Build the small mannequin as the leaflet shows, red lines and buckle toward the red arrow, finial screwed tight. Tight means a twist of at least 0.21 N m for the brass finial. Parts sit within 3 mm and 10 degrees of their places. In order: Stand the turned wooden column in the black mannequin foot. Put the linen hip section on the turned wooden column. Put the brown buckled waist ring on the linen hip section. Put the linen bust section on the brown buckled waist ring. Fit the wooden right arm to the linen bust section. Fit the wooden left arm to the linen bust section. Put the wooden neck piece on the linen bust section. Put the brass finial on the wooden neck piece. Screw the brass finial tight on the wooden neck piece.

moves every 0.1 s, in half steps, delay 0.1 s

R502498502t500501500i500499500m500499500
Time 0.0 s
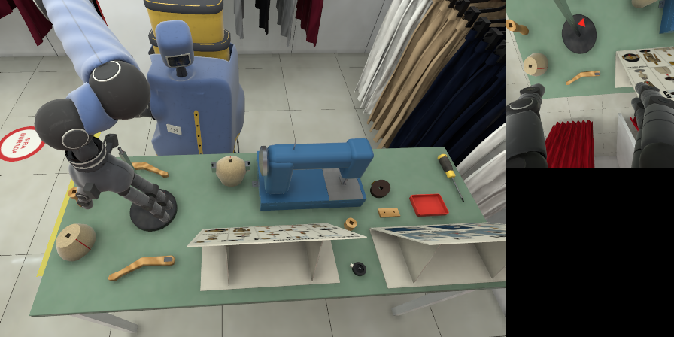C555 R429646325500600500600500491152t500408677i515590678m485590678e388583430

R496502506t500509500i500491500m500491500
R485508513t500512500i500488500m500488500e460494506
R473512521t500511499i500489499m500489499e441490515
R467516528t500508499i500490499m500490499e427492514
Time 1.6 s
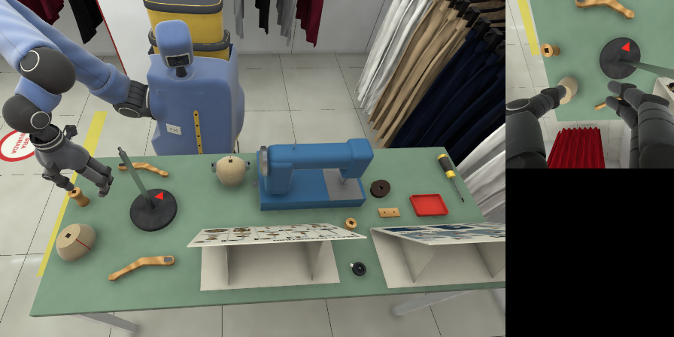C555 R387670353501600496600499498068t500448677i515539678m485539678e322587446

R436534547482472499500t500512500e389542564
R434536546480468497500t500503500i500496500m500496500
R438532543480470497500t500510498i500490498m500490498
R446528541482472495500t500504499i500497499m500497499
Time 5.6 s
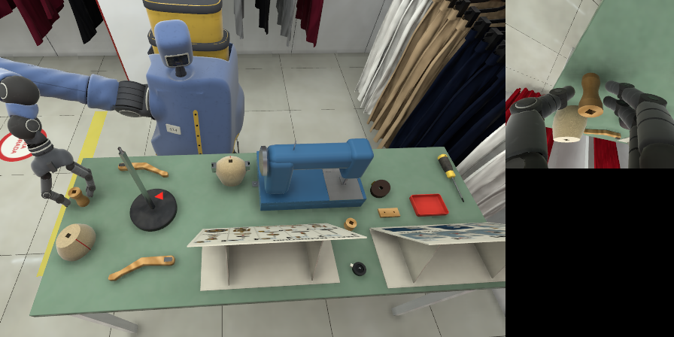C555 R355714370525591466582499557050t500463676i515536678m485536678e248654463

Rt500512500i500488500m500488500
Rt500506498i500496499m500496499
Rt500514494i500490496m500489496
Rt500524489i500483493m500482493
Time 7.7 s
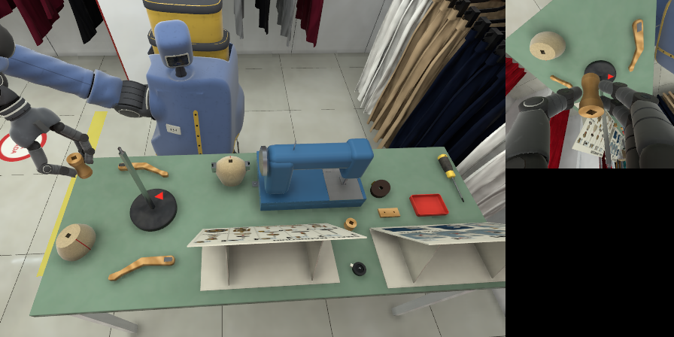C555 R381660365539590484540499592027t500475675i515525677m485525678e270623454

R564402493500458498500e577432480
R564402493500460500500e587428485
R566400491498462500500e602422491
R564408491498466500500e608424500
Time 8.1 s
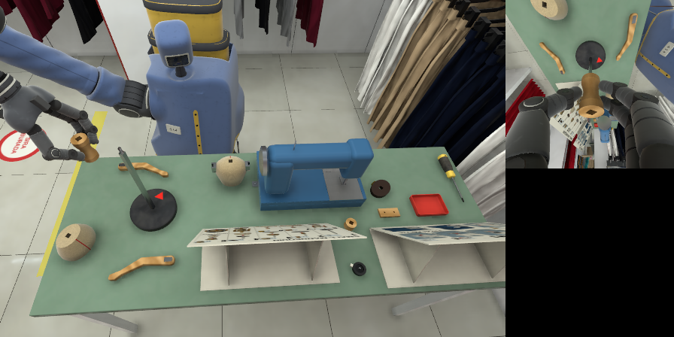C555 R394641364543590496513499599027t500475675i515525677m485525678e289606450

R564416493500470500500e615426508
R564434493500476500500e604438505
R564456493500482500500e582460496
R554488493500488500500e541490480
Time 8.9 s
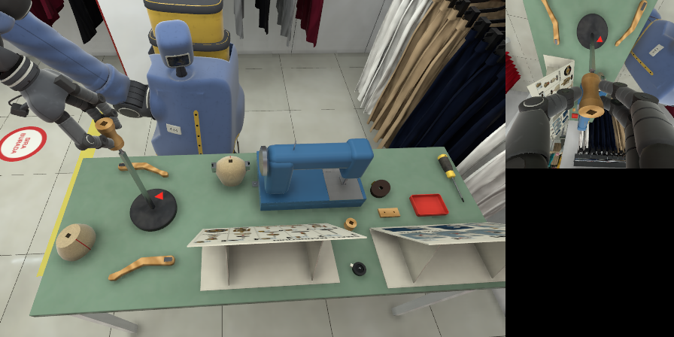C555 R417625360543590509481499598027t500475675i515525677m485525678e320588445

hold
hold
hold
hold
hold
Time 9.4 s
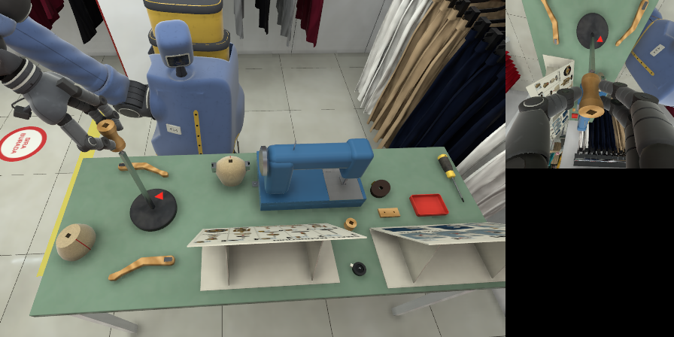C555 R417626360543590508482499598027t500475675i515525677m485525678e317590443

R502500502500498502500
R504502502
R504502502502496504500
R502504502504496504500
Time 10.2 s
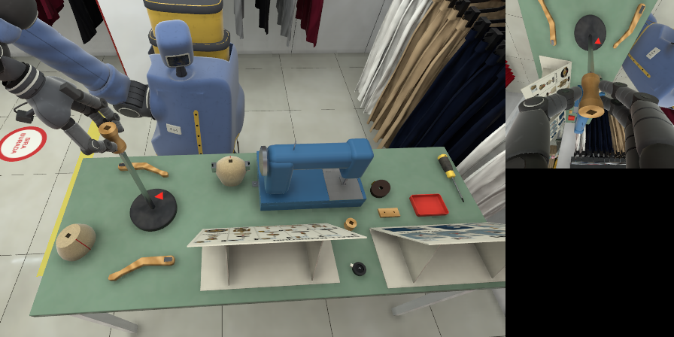C555 R417628360541591512479497598027t500475675i515525677m485525678e322587445

R502510502t500524491m500478492
R502510504
R502510504
R502508502
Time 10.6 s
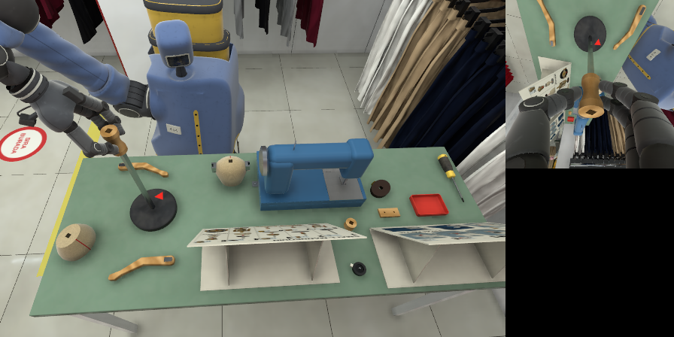C555 R417630360540591512478497598027t500475676i515524677m485525678e319589443

R504508502
R504508502
R502508502
R502510502
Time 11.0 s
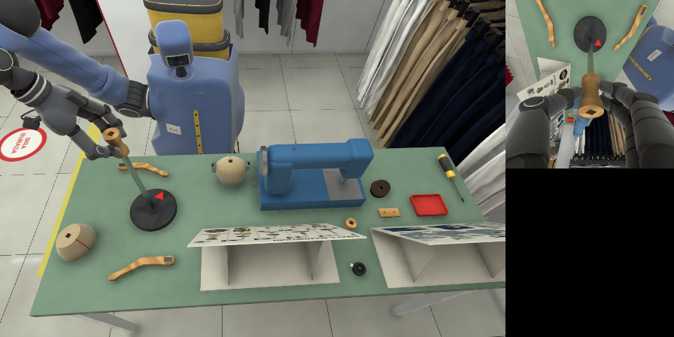C555 R417633361540591512478497598027t500475676i515524677m485525678e317591441

R502508502
hold
hold
R502516504
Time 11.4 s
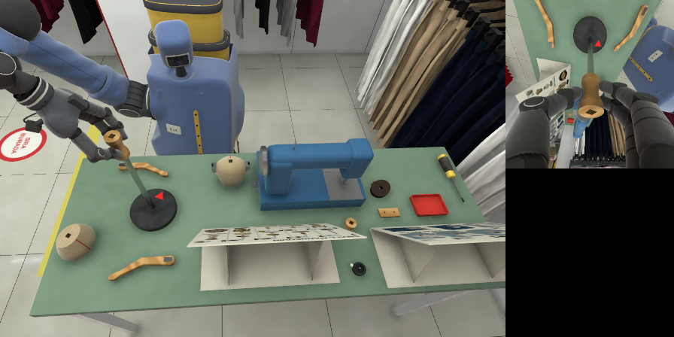C555 R417635360540591512478497598027t500475676i515524677m485525678e315592440

R502538504
R500558502
R502568502
R502578504
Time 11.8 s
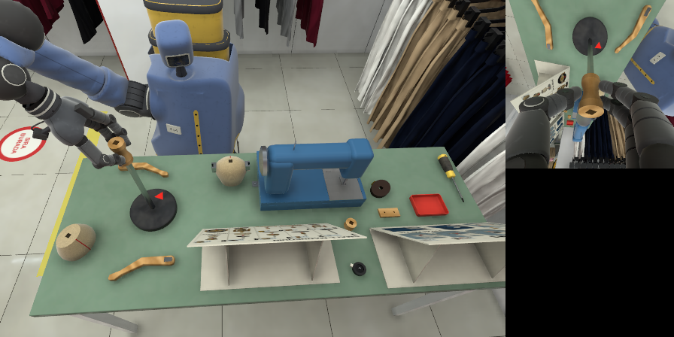C555 R417643361540591512478497598027t500475676i515524677m485525678e309598435

R502584506
R502588504
R502588504e456552468
R502588504e461548474
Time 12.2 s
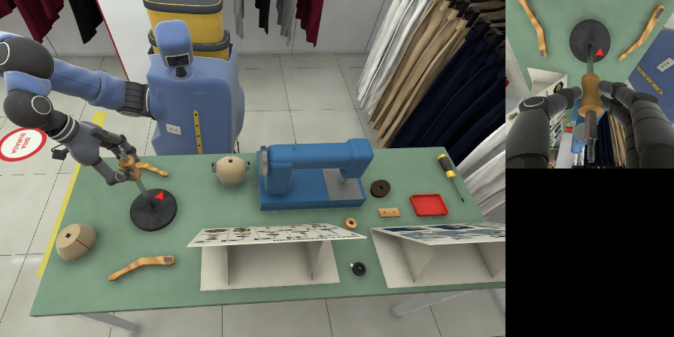C555 R417662361540591512478497598027t500475676i515524677m485525678e298610426

R502586506e465548474
R502584506e468546472
R502580506e473544473
R502574506e477540477
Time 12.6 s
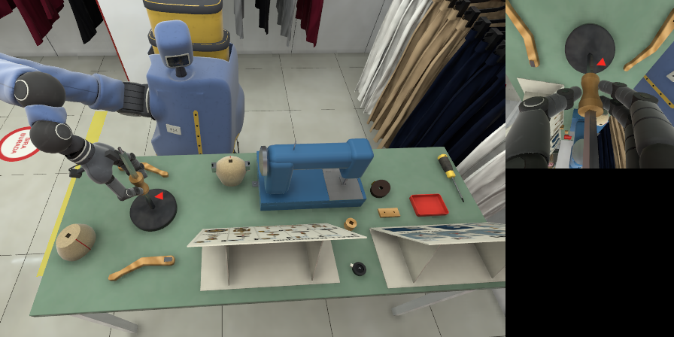C555 R417682361540591511478497598027t500474676i515524677m485525678e292619420

R502568506e481536479
R502562506e483532481
R502554506e487528483
R502546506e489524487
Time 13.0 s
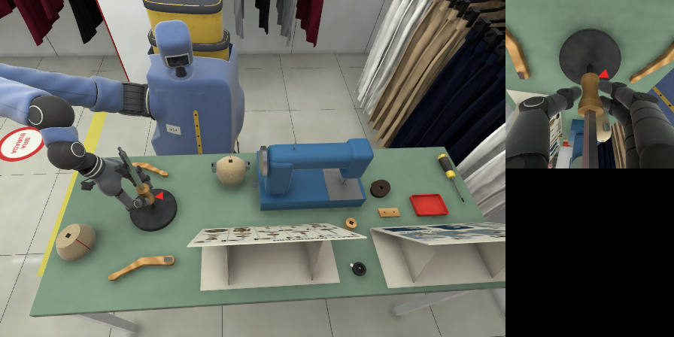C555 R417696361540591511479497598027t500474676i515524677m485524678e288626415

R502538506e491520488
R502532506e491518488
R502526506e493514490
R502520506
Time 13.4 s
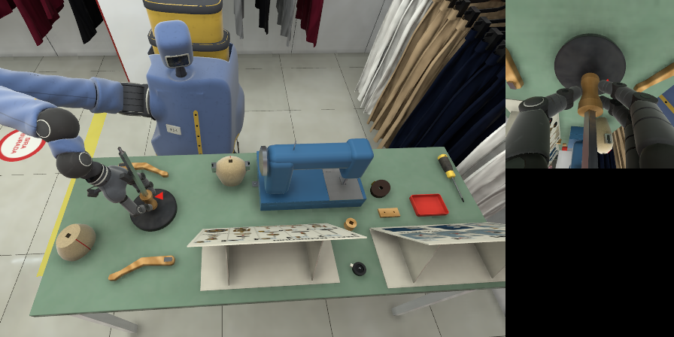C555 R417705361540591511479497598027t500474676i515523677m485524678e286630413

R502512506
R502506506
hold
hold
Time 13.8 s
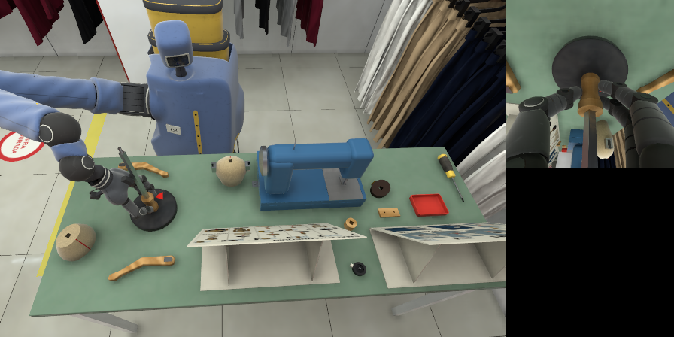C555 R417709361540591511479498598027t500474676i515523677m485524678e286631412

R502502506t500519493i500487496m500485495
Rt500507498i500495499m500495499
Rt500499500i500501500m500501500
Rt500498500i500502500m500502500
Rt500498500i500504500m500504500
Rt500498500i500505500m500505500
Rt500491500i500510500m500510500
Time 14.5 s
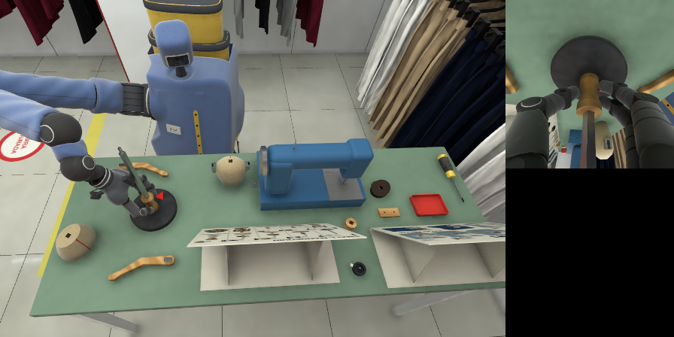C555 R417709362540591511478497598032t500470677i515525677m485525678e286631412

Rt500490499i500509500
Rt500493500
Rt500499500
hold
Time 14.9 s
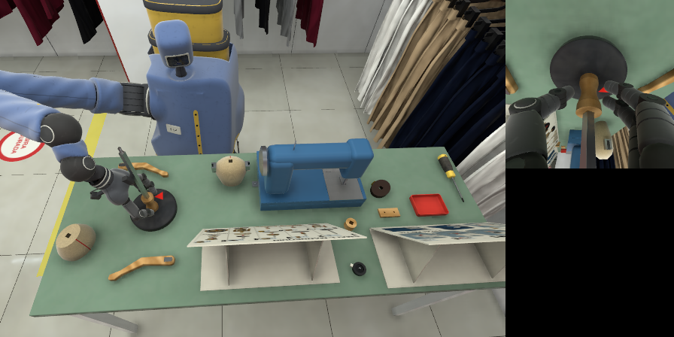C555 R417710362540591512478497598052t500461676i515535677m485535678e286631412

hold
hold
R494486498t500491500i500510500m500510500
R484474497t500483500i500518500m500518500
R476462493t500476500i500525500m500525500
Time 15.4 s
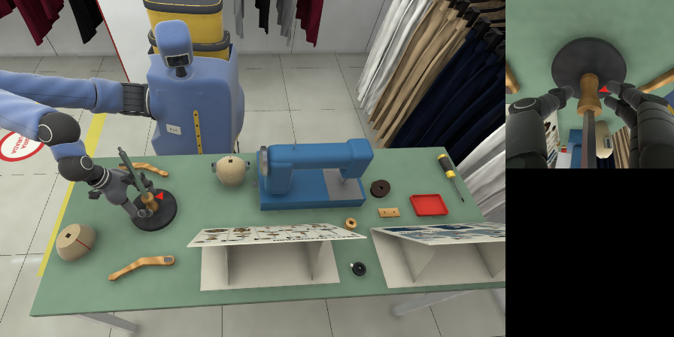C555 R416708361540591512478497598060t500457677i515540678m485540678e286631412

R467456490t500475500i500527500m500527500
R457456486500504500500t500478500i500523500m500523500e482490535
R447458481500510500500
R435460475500516502500
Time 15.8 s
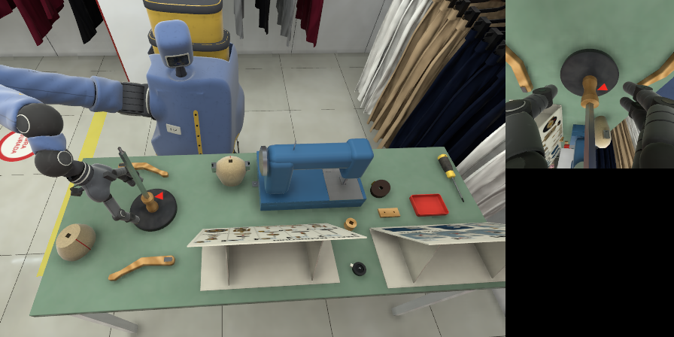C555 R408700359541591511480497598114t500431677i515568678m485568678e283629418

R426468472500520502500
R422476468498524500500t500498500e466510542
R418482466498528502500t500499500e464512544
R416488464498532502500e464518538
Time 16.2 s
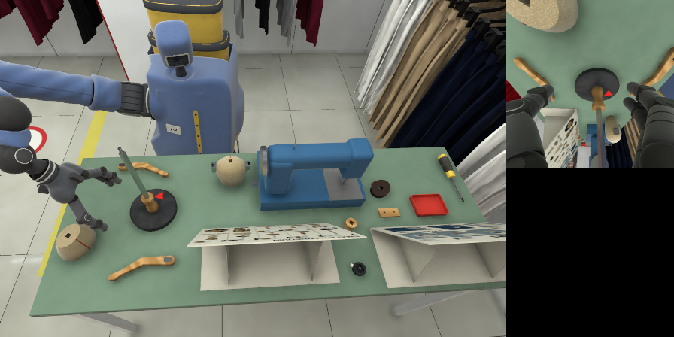C555 R390693351543590504497497600128t500424677i515574678m485574678e276630427

R418494464498534502500e464522536
R422494466498532502500e470520532
R426494468498528502500e475518527
R432498470498526502500e477518521
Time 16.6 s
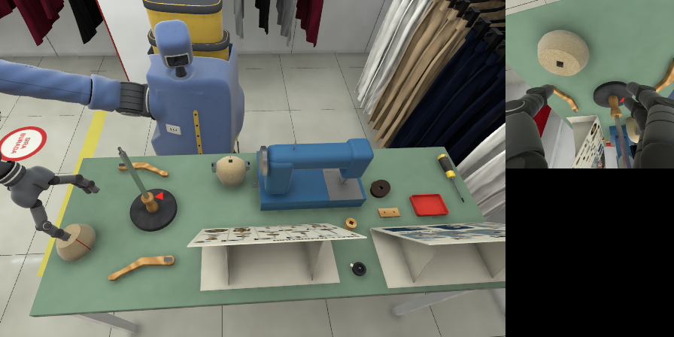C555 R371692343542590493521498598128t500424677i515574678m485574678e268635436

R438502471498522502500e481516517
R451508475498518502500
R465514478498514502500
R479520483500510502500
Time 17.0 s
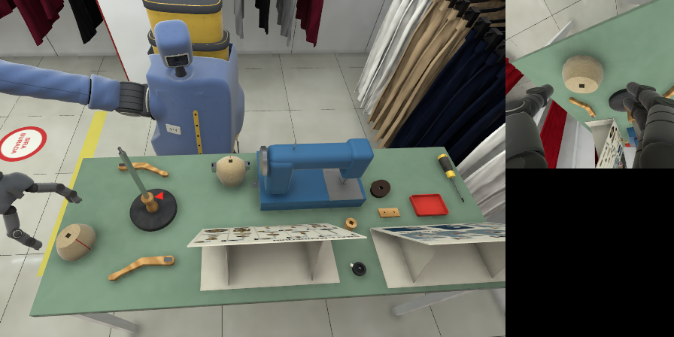C555 R358693337540590486536498593128t500424677i515574678m485574678e264638440

R489522487500506502500
R500520492498504502500
R506516496
R506508500
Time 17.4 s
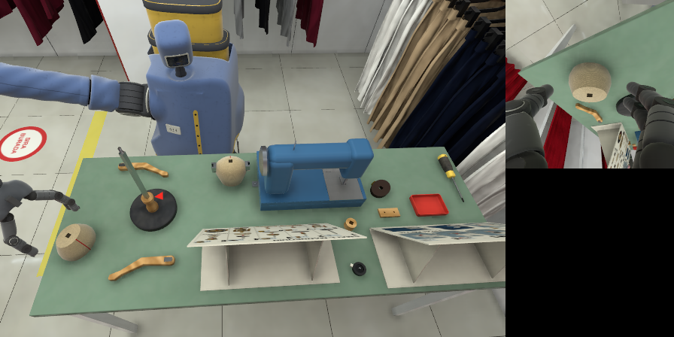C555 R356698334539591484540499592128t500424677i515574678m485574678e262641439

R504500502500500500500
hold
hold
R510514499
R518532497
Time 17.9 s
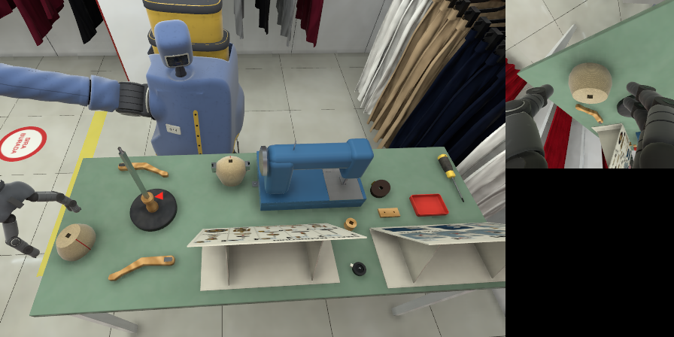C555 R357699334539591484540499592128t500424677i515574678m485574678e262641438

R522542495500498500500e495516486
R522542495e495516488
R520538495e495518488
R518534495e493520488
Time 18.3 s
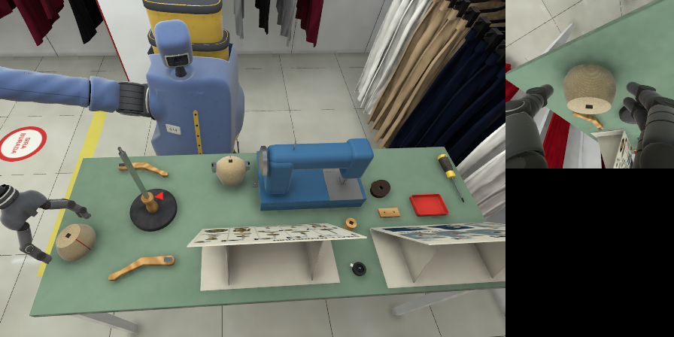C555 R361709332539591485539499592128t500424677i515574678m485574678e262644435

R516526495e495516488
R512522497e496514492
R510518499e496512494
R508512500e496510496
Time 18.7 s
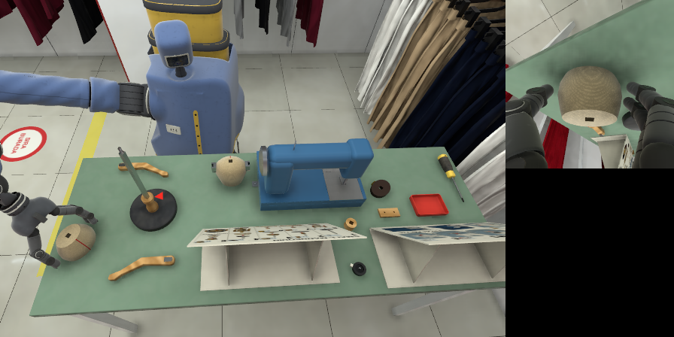C555 R364716331539591485539499592128t500424677i515574678m485574678e262646432

R506504500e494508500
Re494508502
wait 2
Rt500509500i500491500m500492500
R502498502500500500500t500512500i500488500m500488500
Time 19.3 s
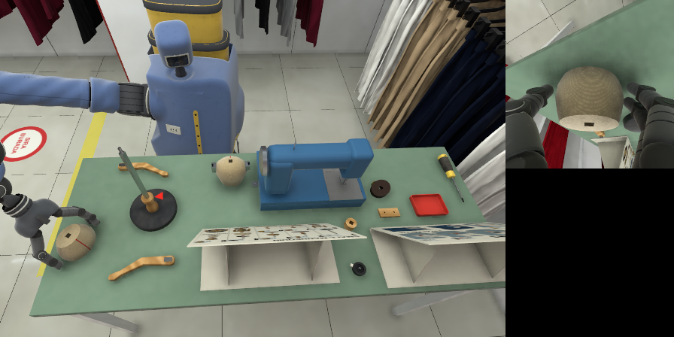C555 R364717331539591484539499592128t500424677i515574678m485574678e262647431

Rt500511500i500488500m500488500
Rt500507500i500488500m500488500
Rt500498501i500496501m500498501
Rt500510502i500488501m500491501
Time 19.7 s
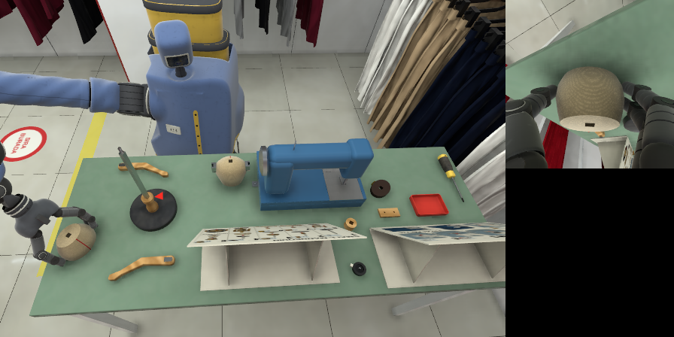C555 R364717331539591485539499592108t500433677i515564678m485563678e262647431

Rt500524500i500481500m500484500
Rt500528500i500479500m500481500
Rt500531498i500474498m500477498
Rt500531497i500473498m500476498
hold
Rt500531498
hold
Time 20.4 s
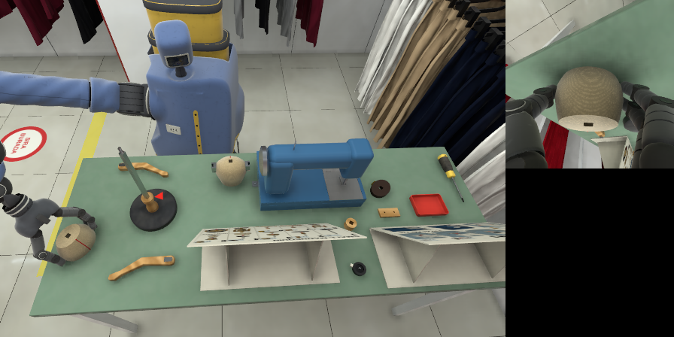C555 R364717331539591484539499592105t500434677i515561678m485560678e262647431

R500488500
R500470500
R506448502500496500500
R516430505500490500500e518468501
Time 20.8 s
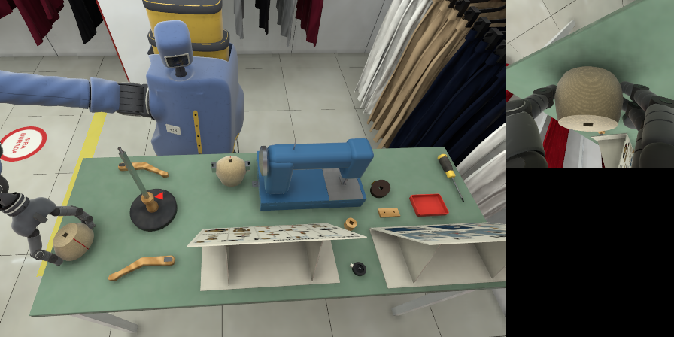C555 R364713331540591485539499592104t500433677i515561678m485560678e263646432

R528418507500482500500e530456494
R542410508500472500500e541448486
R555404509500464500500e555440481
R563402511500458500500e567432478
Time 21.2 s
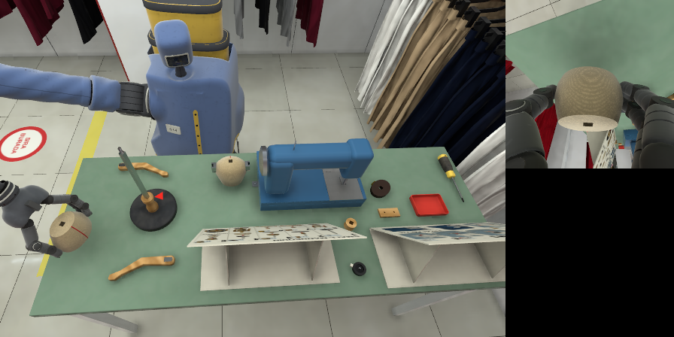C555 R371695332542590491522499597104t500433677i515561678m485560678e269636430

R565402513500456500500e577428476
R563402511500452500500e589420477
R561408511500452500500e601416483
R557418509500454500500e608416492
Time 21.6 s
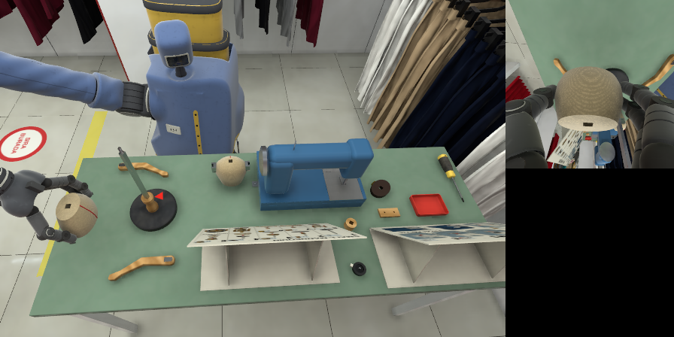C555 R385674335543590506487499599104t500433677i515561678m485560678e287619426

R551426509500458500500
R544434508500464500500
R538444508500468500500
R536448508500470500500
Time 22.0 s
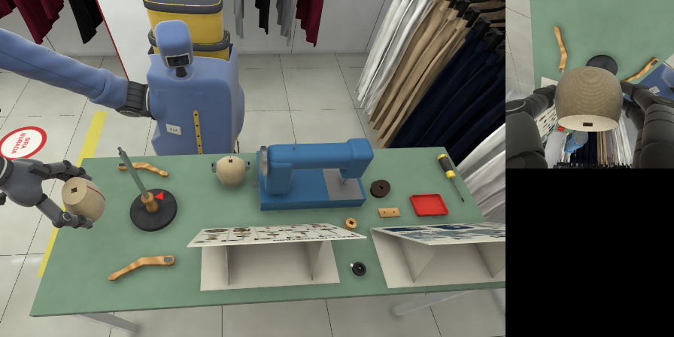C555 R395658336539590518458500591104t500433677i515561678m485560678e312601426

R536448506500472500500e640424543
R530456506500476502500e614442544
R522462509500482502500e580464530
R518468505500484500500e555480517
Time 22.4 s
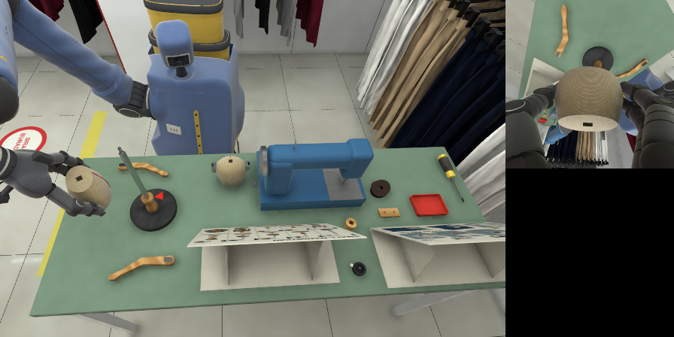C555 R402648338534590526440499580104t500433677i515561678m485560678e340585434

R520468503500482500500e533488514
R524466505500482500500e503494514
R526462509498482498500e482500507
R531456512498480498500e488502501
